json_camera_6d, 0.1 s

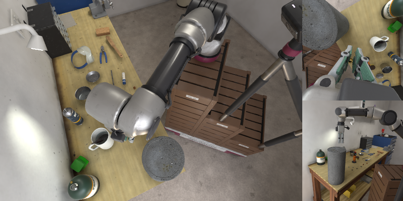R -77 120 557, 4 45 89, -96 -23 16, 13. Camera 1611, -2 -46 -89
{"arm": {"position": [-0.077, 0.120, 0.557], "rotation": [-0.275, 0.864, -0.422, -0.961, -0.227, 0.161], "gripper": 0.013}}

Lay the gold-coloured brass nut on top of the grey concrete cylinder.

{"arm": {"position": [-0.038, 0.144, 0.526], "rotation": [-0.300, 0.857, -0.419, -0.953, -0.245, 0.180], "gripper": 0.000}}
